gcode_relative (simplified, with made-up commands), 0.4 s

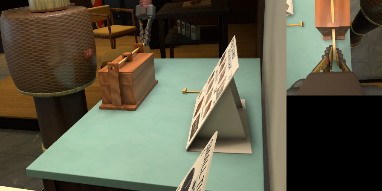R 309 345 969, 5 -37 -93, -99 -13 0, 9. Base. Camera 1029 -1159 1313, -42 84 -35, 90 42 -9

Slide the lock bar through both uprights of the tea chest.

G91 G1 X2.8 Y-25.0 Z-0.7 A-0.2 B-0.2 C0.0 S0.0
